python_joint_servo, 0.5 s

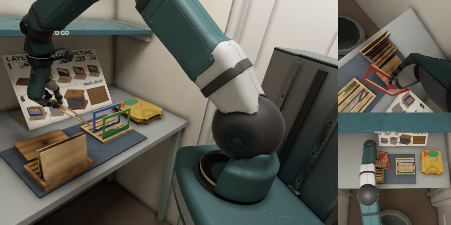R joints 49 44 79 54 -89, 413 -456 191, -43 -42 -80, 63 49 -60, 0, tips 15 38 124, 16 53 126, 7 44 65. Torso joints 686. Base. Camera 305 258 534, -33 -83 -44, -94 30 15
arm.servo_j([0.854, 0.764, 1.383, 0.943, -1.557])
arm.gripper.move(0.000)
arm.move_thumb(0.015, 0.038, 0.124)
arm.move_index(0.016, 0.053, 0.126)
arm.move_middle(0.007, 0.044, 0.065)
torso.move(0.686)
base.move(0.000, 0.000, 0.000)

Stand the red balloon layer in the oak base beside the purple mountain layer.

arm.servo_j([0.795, 0.818, 1.308, 1.222, -1.972])
arm.move_thumb(0.015, 0.044, 0.122)
arm.move_index(0.018, 0.047, 0.123)
arm.move_middle(0.006, 0.044, 0.064)
